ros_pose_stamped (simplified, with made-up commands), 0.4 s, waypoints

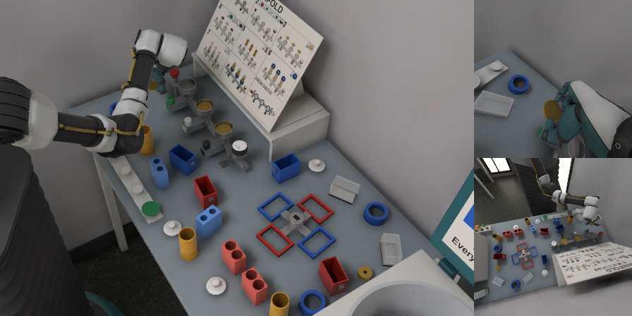R 558 -366 102, 0 1 -100, 82 58 0, 25, tips 17 19 107, 16 75 108, 6 45 65, -10 42 58, -22 41 52. Base. Camera -709 -597 1186, 67 -1 -74, -1 -100 0
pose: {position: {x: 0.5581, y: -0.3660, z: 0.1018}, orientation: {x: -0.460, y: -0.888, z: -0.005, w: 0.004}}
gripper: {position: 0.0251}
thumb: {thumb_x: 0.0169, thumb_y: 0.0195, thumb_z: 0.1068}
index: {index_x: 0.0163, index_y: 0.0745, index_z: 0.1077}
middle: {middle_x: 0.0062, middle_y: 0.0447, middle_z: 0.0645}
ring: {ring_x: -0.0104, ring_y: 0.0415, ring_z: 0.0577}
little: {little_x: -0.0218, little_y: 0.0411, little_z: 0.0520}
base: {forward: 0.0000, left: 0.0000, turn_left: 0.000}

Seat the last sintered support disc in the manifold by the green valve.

pose: {position: {x: 0.5805, y: -0.4485, z: 0.1198}, orientation: {x: -0.566, y: -0.824, z: 0.000, w: 0.002}}
gripper: {position: 0.0100}
thumb: {thumb_x: 0.0171, thumb_y: 0.0231, thumb_z: 0.1062}
index: {index_x: 0.0172, index_y: 0.0713, index_z: 0.1065}
middle: {middle_x: 0.0062, middle_y: 0.0448, middle_z: 0.0645}
ring: {ring_x: -0.0106, ring_y: 0.0417, ring_z: 0.0576}
little: {little_x: -0.0211, little_y: 0.0403, little_z: 0.0524}
base: {forward: 0.0000, left: -0.0001, turn_left: 0.000}
